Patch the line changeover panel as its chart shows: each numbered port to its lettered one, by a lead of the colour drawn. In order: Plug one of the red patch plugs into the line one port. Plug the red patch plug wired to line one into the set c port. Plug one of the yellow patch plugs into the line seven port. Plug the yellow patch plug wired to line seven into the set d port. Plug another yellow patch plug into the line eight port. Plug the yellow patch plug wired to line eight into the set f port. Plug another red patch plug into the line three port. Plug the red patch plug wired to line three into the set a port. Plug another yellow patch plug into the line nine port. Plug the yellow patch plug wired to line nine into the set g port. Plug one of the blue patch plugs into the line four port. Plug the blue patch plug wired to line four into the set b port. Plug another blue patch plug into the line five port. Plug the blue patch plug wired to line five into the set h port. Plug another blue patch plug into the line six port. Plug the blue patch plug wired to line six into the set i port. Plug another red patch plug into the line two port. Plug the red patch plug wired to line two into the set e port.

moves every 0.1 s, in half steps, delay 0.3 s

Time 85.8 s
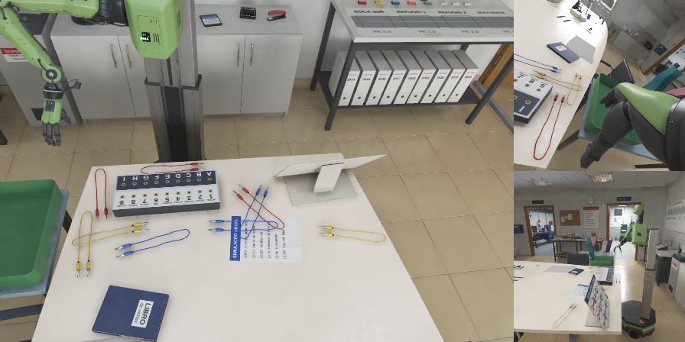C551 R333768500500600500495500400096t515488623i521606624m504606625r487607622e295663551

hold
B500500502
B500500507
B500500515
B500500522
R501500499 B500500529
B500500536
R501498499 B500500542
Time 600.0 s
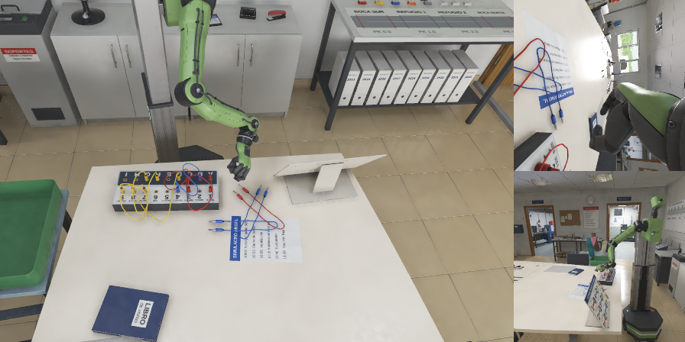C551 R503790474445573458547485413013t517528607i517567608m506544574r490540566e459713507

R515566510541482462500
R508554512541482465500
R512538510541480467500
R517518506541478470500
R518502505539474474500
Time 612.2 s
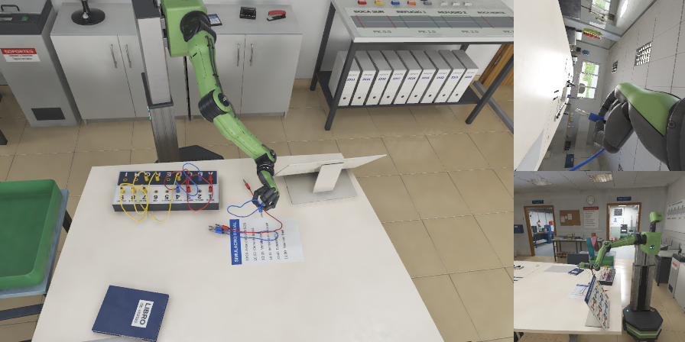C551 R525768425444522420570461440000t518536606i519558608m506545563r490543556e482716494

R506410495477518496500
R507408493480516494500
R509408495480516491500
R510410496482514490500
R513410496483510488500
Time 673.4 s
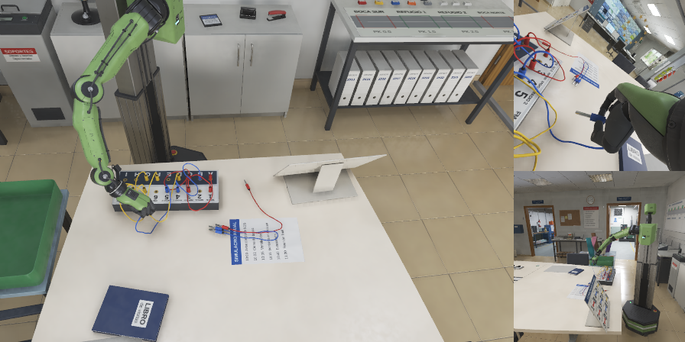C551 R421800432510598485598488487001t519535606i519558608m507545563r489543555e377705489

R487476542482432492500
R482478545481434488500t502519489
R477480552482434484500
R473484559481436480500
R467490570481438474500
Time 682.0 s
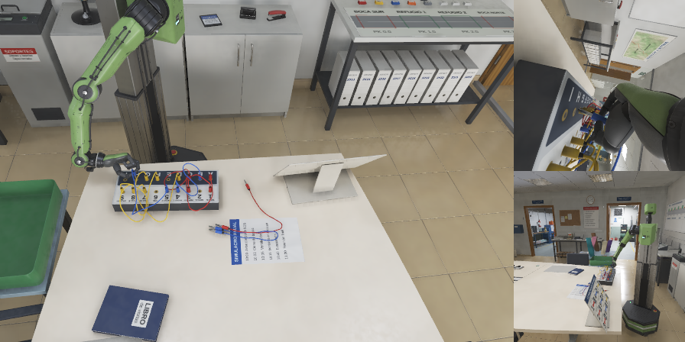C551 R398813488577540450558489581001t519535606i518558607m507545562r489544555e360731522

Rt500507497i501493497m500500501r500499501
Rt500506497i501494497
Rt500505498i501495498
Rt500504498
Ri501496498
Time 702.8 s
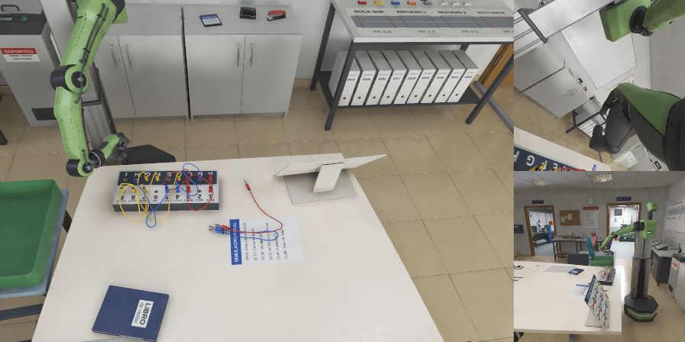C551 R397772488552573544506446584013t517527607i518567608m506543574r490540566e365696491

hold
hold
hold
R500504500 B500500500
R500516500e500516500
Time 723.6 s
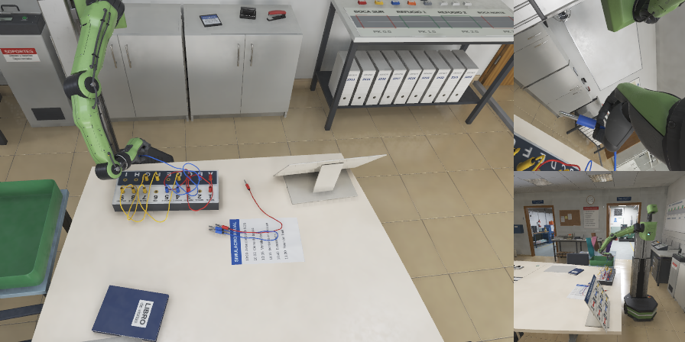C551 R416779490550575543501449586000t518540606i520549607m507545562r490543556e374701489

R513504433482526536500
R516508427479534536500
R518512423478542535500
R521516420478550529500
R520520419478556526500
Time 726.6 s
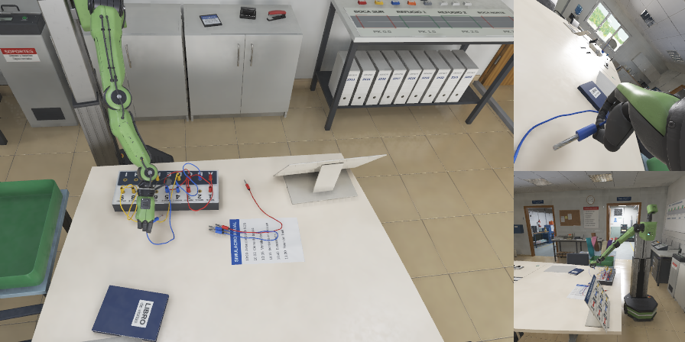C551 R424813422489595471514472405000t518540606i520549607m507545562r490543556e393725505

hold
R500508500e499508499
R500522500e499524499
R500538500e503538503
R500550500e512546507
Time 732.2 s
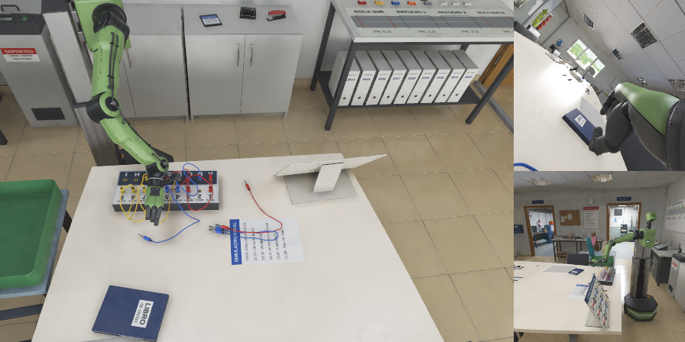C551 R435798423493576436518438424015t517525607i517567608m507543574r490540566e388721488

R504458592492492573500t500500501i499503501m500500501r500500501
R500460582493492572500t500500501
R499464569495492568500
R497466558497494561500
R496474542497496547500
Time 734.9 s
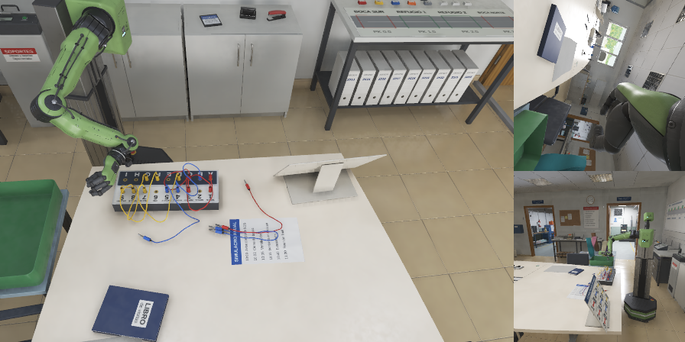C551 R369771435418524449547480414012t517528606i517566607m506543574r490540566e343714477

B500500447
R501498501 B500500456
B500500466
R503498500 B500500477
R503498500 B500500488
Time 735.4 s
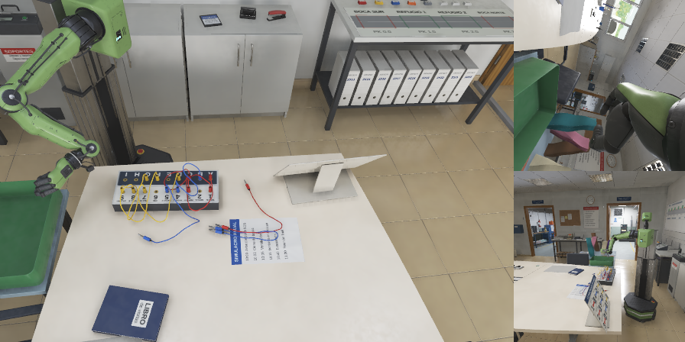C551 R327771435407524471525479405012t517528606i517566607m506543574r490540566e312714482

R503498500 B503500498
R503498500 B512500506
B524500512
B536501516
B546501521
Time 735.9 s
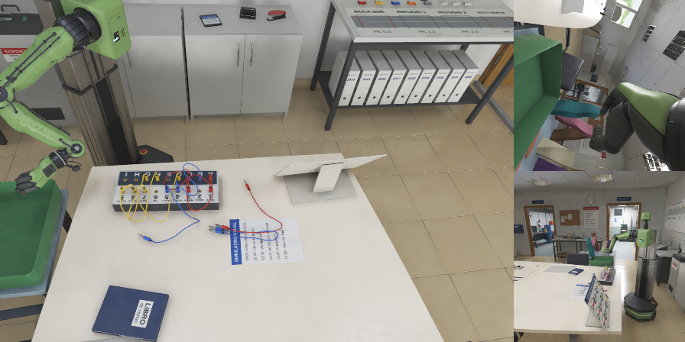C551 R315771437405524478517479404012t517528606i517566607m506543574r490540566e303714485

R507500499 B554501523
B559501525
R501498501 B563502527
B564502528
B562502526
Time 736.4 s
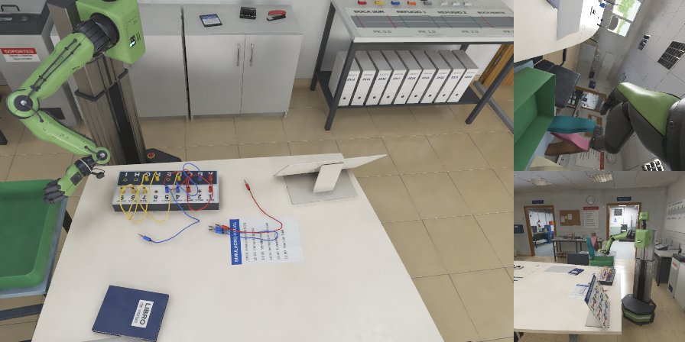C551 R345771427407524472524480405012t517528606i517566607m506543574r490540566e330714475

B559501524
B553501522
B544501519
B534501515
R494500503 B523500509
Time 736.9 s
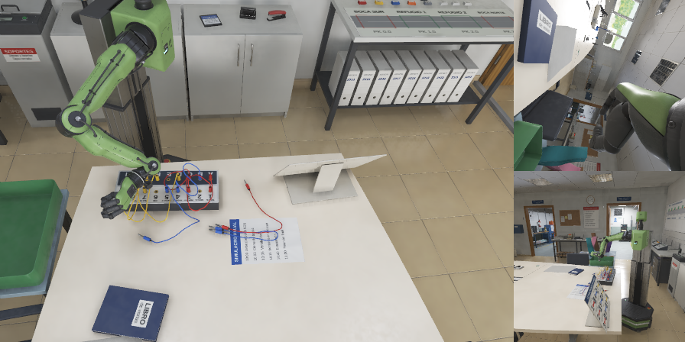C551 R395771415410524462533480408012t517528606i517566607m506543574r490540566e375714461

B511500504
hold
hold
hold
hold
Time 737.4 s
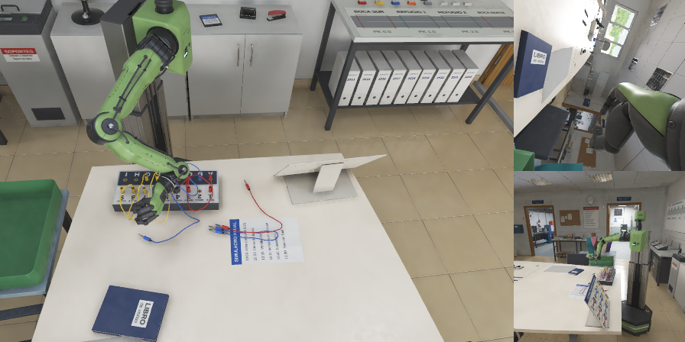C551 R420771411412523458538480410012t517528606i517566607m506543574r490540566e397714456

hold
R500506500e500506500
R499518501e500518500
R499528501e500528500
R501524501e500526500
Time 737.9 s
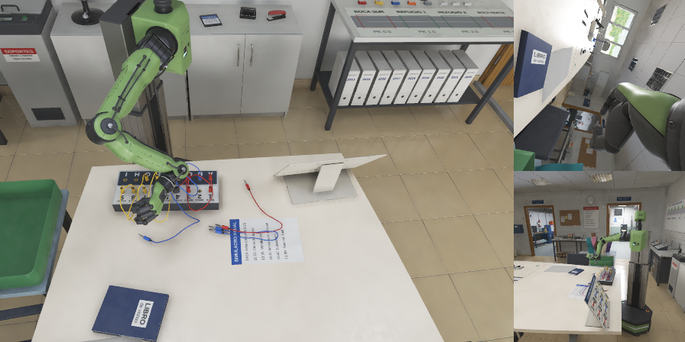C551 R419771411412524458538480410012t517528606i517566607m506543574r490540566e397714456

R503512500e500514500
hold
hold
hold
R497500500
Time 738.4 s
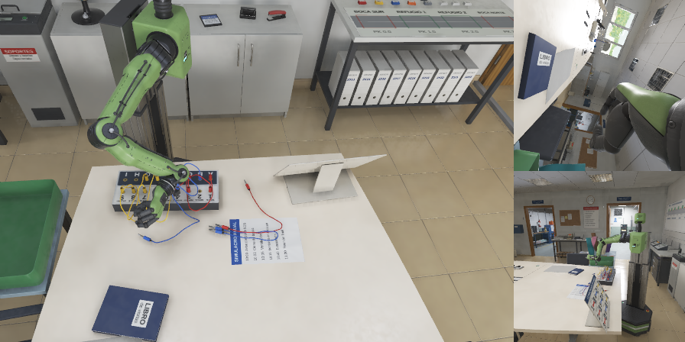C551 R419776411412524458538480410012t517528606i517566607m506543574r490540566e397719456

R497504500
R497518497503506492500
R493538496506512483500
R486564497508522473500
R482584501508530468500
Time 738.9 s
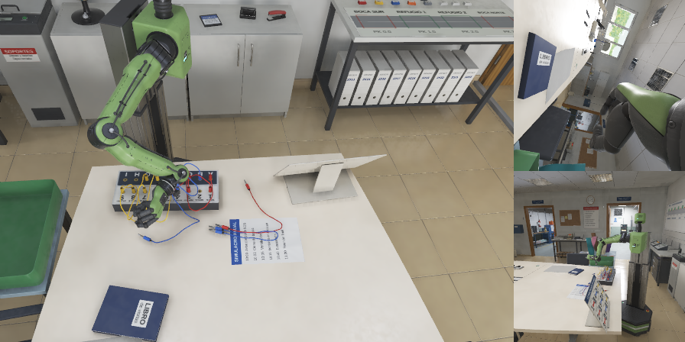C551 R419776411412524458538480410012t517528606i517566607m506543574r490540566e397719456

R481598512508540468500
R484604524508546471500
R489602535508546476500
R493598542508544482500
R494584547507538488500
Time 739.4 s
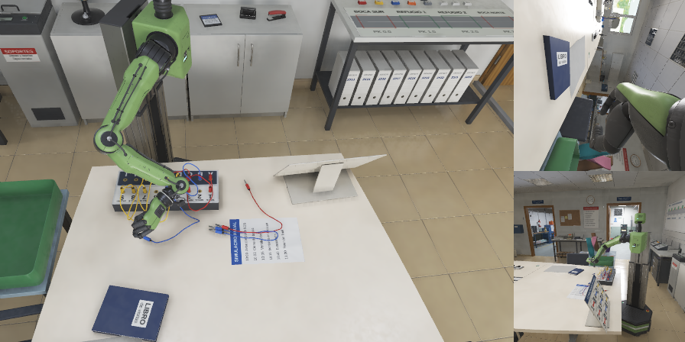C551 R415796412414547482509480402012t517528606i517566607m506543574r490540566e394738464

R496570545507528493500
R496550537504518496500
R499534528503512497500
R500516514503506500500
R501506504
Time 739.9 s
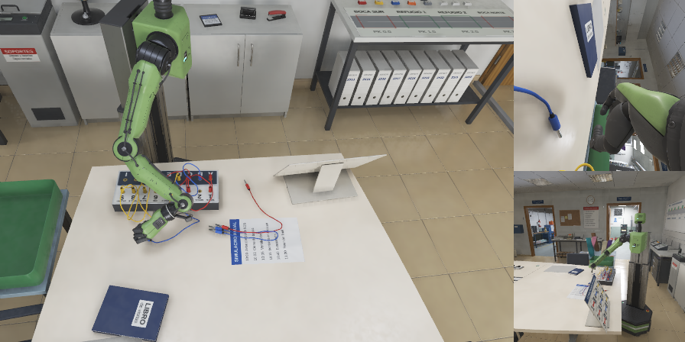C551 R413821425422559518469489406012t517528606i517566607m506543574r490540566e404758475

R500500500500500500500
hold
R500502500
R501514499502502496500
R504526499503502494500
R506530497504502493500
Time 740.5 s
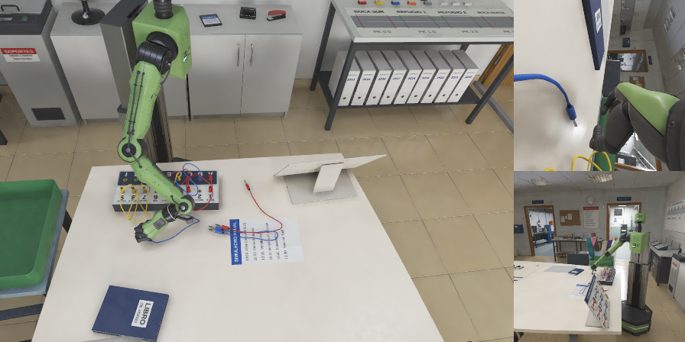C551 R413826429423560524464491407012t517528606i517566607m506543574r490540566e407761478

R506530497504502493500
R504528499502502493500
R504524499502500493500
R507522499503500494500
R509520497503502494500
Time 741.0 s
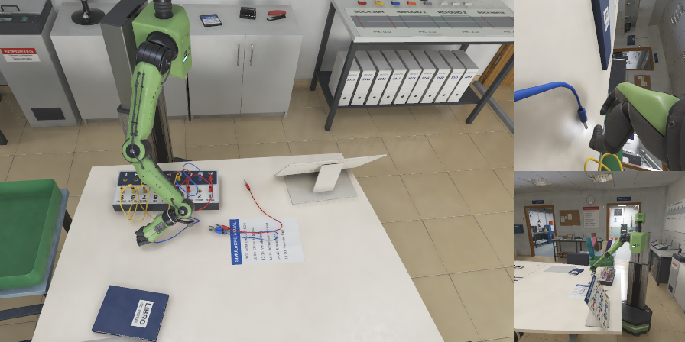C551 R414832428427562527462495408012t517528606i517566607m506543574r490540566e411763479

R509520497503502494500
R506518497500500494500
R501510499
hold
R501500501500500500500
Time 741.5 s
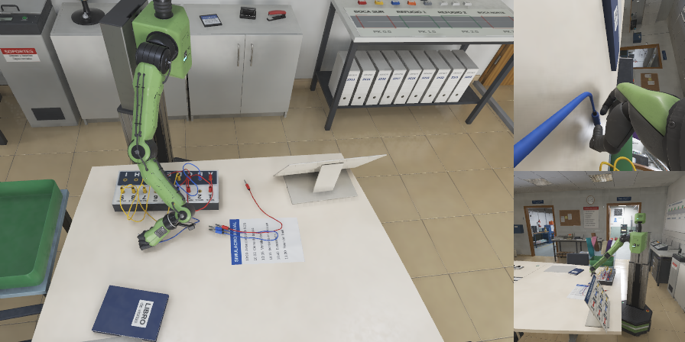C551 R416839428431565530460500408012t517528606i517566607m506543574r490540566e415764480

hold
R500500500t500504500i500496500
Rt501505500
Ri501495500
Ri501495500
Ri500495500
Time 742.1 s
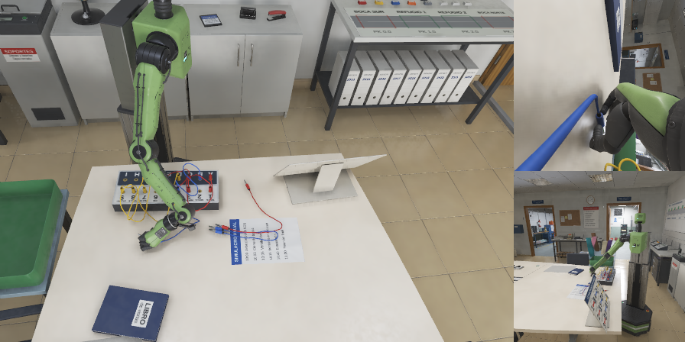C551 R416840428432567530460500408011t517528606i517566608m506543574r490540566e416765480

Rt500502500i500495500
Rt500503500i500495500
Rt500500499i500499499
Rt501502498i501497498m500500498r500500497
Rt501503498i501496497m500500497
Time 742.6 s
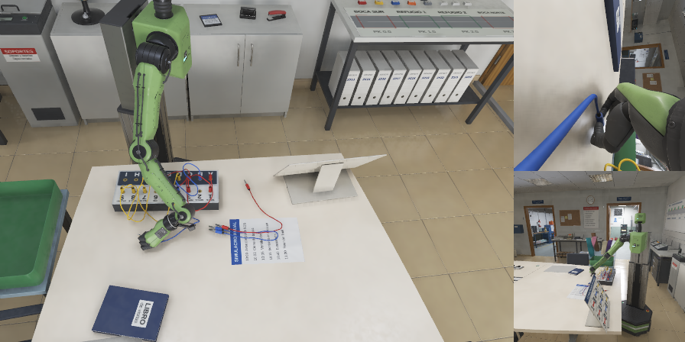C551 R416840427432567530460500408003t517533606i518559608m506543574r490540566e416765480

Rm500500497r500500497
Rt500503499m500500497r500500497
Ri501495498m500500497
Rm500500497r500500497
Rm500500497r500501497
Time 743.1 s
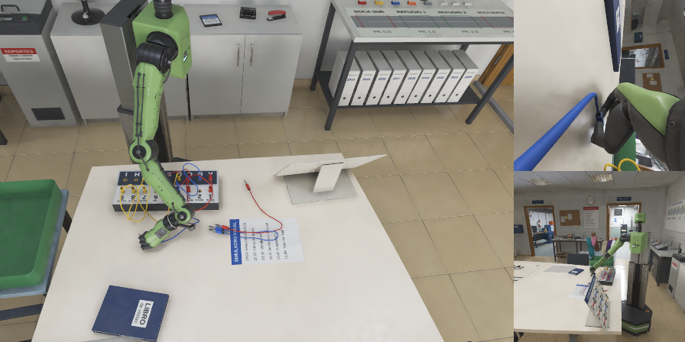C551 R416840427432567530460500408002t518534606i518559607m506543571r490540563e416765480

R499500499t500504498i501494497m500500497
R499490487504494502500t500507497i501491496m500500497r500501498
R495480472508486503500t501508497r500501498
R493470454511478506500t500506498i501493497m500501498r500501498
R492466442511470506500t500503499i501495498
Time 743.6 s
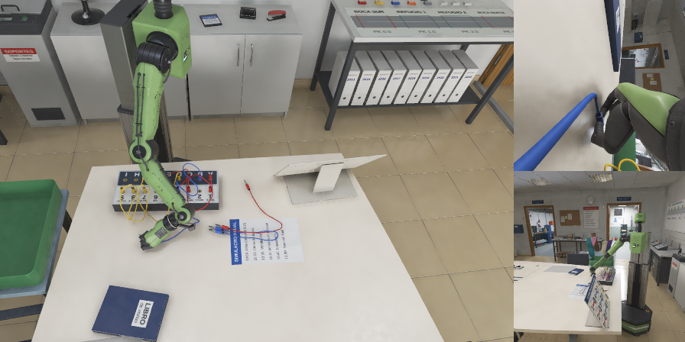C551 R416840427431566530461500408002t518534606i519559608m507543566r490541559e416765480

R495464425511460503500m500501499r500501499
R501468411510452502500t500504498i501495497
R513476403510440499500t500505498i501494497
R524484403507432496500t500506497i501493496
R537490413506428495500t501507497i502492496
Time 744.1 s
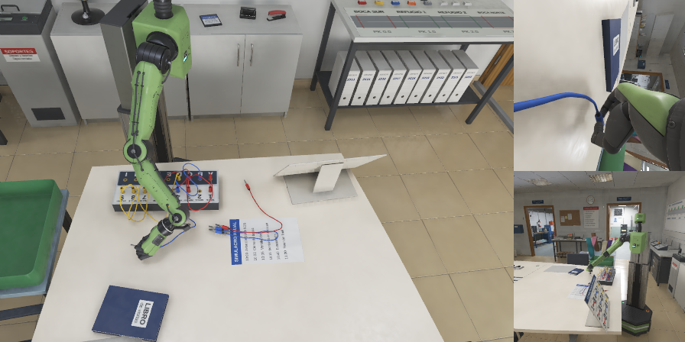C551 R414831410422561515488509401003t518533606i518558608m506544563r490543556e413759475

R546494429506428495500t501508496i502491495
R557498449504428493500t501509496
R565500467503426492500
R570502484503426492500m500501499
R572504501502426493500
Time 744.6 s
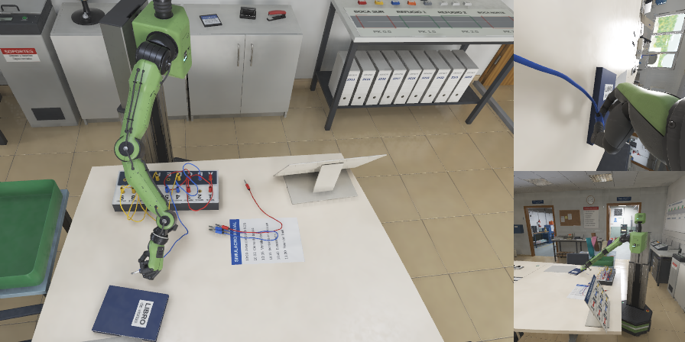C551 R424828386429563470550515415003t518533606i519558608m506545563r490543556e408752469

R572504518502426493500
R571502532500428492500
R568504546500428489500
R563504559499430487500
R552504567499436487500
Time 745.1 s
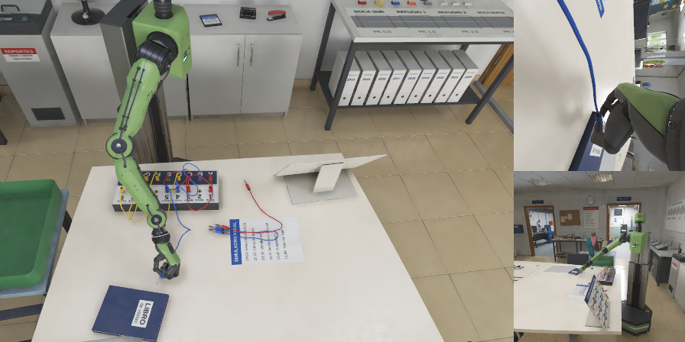C551 R444828383468568434594513467003t518534606i519558608m506546562r490543556e401748468

R540502569498442486500
R525500564498450486500
R512500557498460489500
R506500544497470491500
R502498534499478493500t500508496i501492495
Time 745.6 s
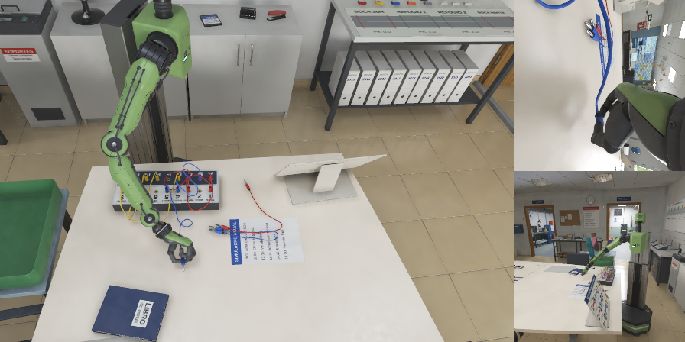C551 R461829399518567428596502526003t518534606i519558608m506546562r490543556e396747469

R499498520499488496500t500505498i500495497
Rt500504498
Rm500499501
hold
R501500501500500500500
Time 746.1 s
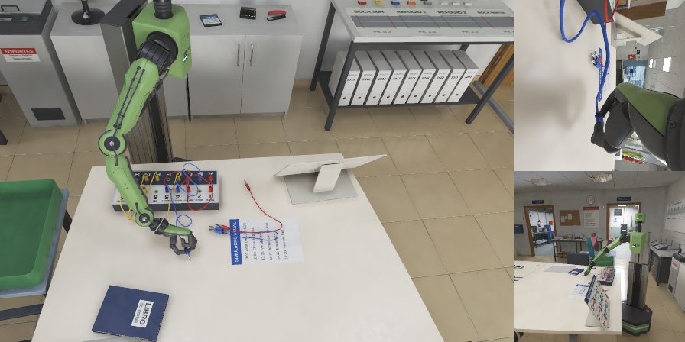C551 R463828408538563432588497547003t518533606i518558608m506546562r490543556e394747470

R501510501e500510500
R500526500e500528500
R500540500e501540501
R501544499e501544501
R501536499e500538500
R500522500e500522500
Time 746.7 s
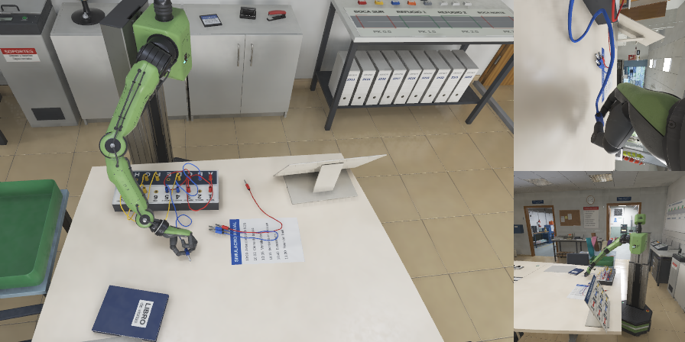C551 R463832408538563432588497547003t518533606i518558608m506545563r490543556e393750471

hold
hold
hold
hold
R500500500
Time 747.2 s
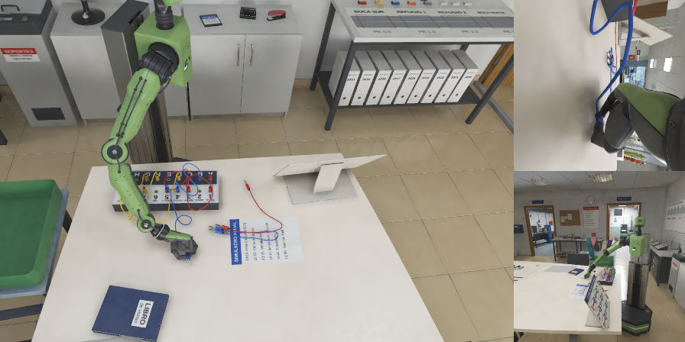C551 R463839408538563432588497547003t518533606i518558608m506545563r490543556e394758470

Rt500502499i501498499
Rt500499500i500499500
Rt500498500i500501500
Rt500497500i499503500
Rt500496500i499504499
Rt500494501i499507499m500499503r500499502
Rt499497500m500500506r500498506
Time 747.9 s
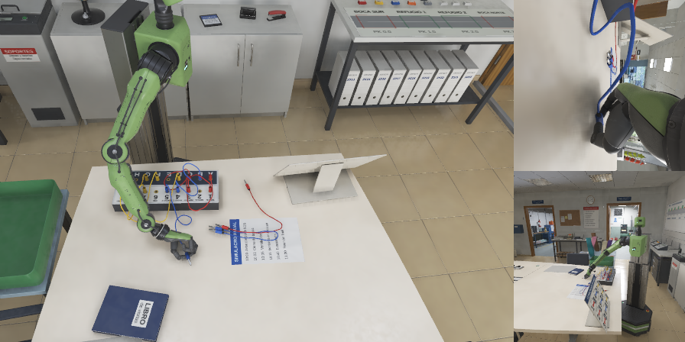C551 R463839408538563432588497547004t518532607i518559609m506545563r490543556e393758470

Rm500499507r500497507
Rm500500506r500498506
Rm500500505r500500504
Rr500500503
hold
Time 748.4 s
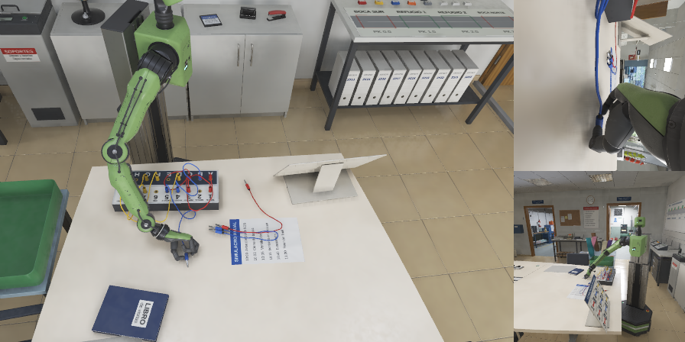C551 R463839408538563432588497547013t517527607i517566607m507544569r490541561e393758470

hold
hold
R500488500503498500500
R499470499506492503500
R499454501510486505500
R497442508517480506500
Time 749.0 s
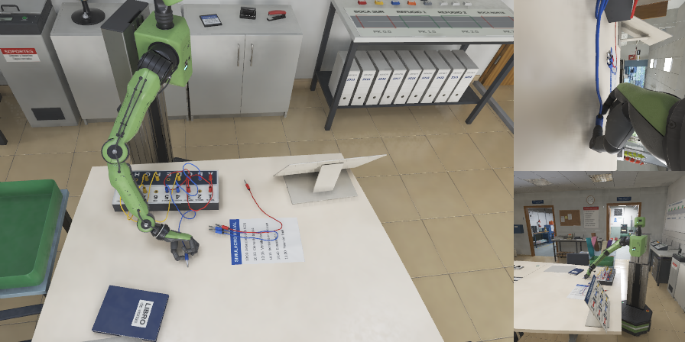C551 R463839408538563432588497547013t517527607i517567607m507544574r490540566e393758470

R495446510518478505500
R497460508513482502500
R497476506508488500500
hold
hold
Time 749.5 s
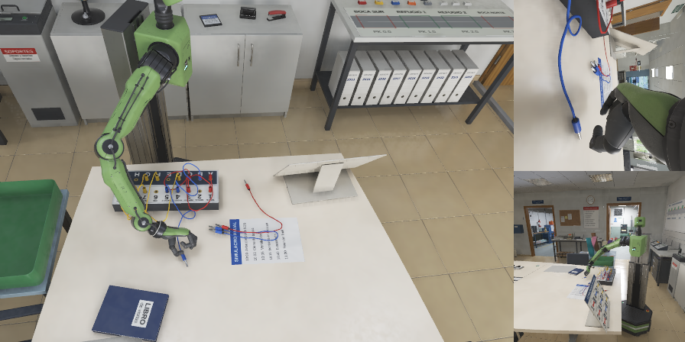C551 R462828409543572446581495558013t517527607i517567607m507544574r490540566e392743462

hold
hold
R502506496507512502500
R503512494514526503500
R506520492520538506500
R507524493525550506500
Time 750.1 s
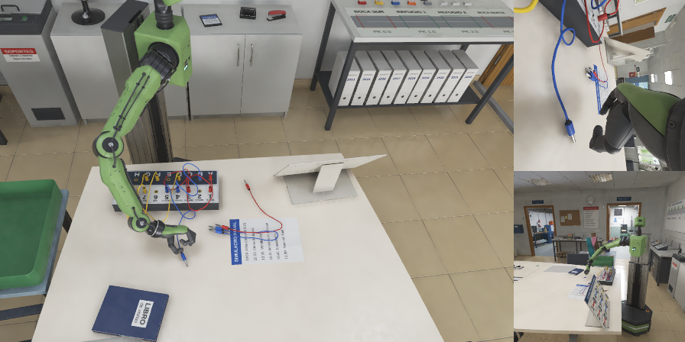C551 R462825410546574451578493562013t517527607i517567607m507544574r490540566e393740461

R506524492528558504500
R506520492528562501500
R506516492526564498500
R506510492526566495500
R506506492523566492500
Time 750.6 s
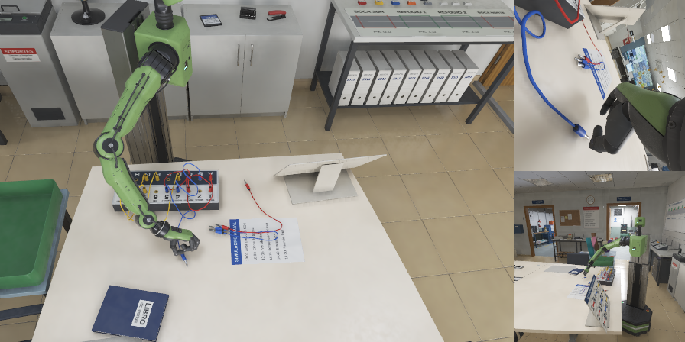C551 R462830408523585453596487525013t517527607i517567607m507544574r490540566e393742462

R506502492520566489500
R507498493519566485500
R507492493516566482500
R506488492513566479500
R504486493511566479500
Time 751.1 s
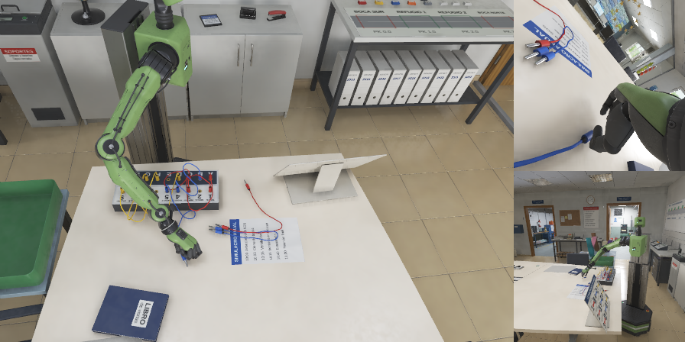C551 R463833406503594467590483461013t517527607i517567607m507544574r490540566e393745463

R502482496508564476500
R500480497507564472500
R499480499505564470500
R497480503502562470500
R491480508501562469500
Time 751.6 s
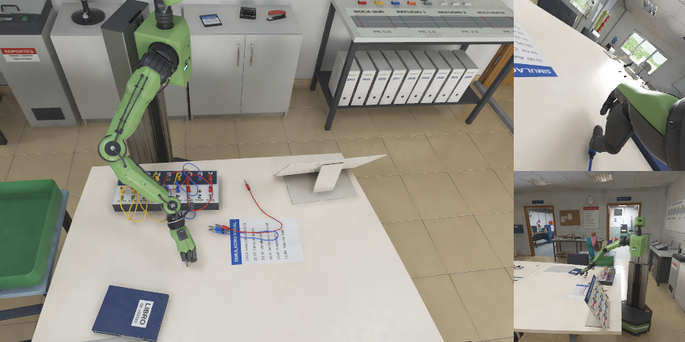C551 R464830405506597477546477414013t517527607i517567607m507544574r490540566e394748464

R487484512500562467500
R481490521500562467500
R476494528498562469500
R471500536497564470500
R463508543498562472500
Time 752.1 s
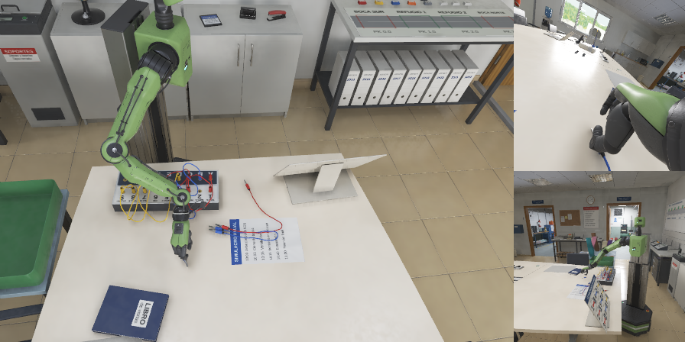C551 R463825406520594472482476405013t517527607i517567607m507544574r490540566e396752465

R462512547497556476500
R463514546498550480500
R470512539498540486500
R478510529497528491500
R488506517499514496500
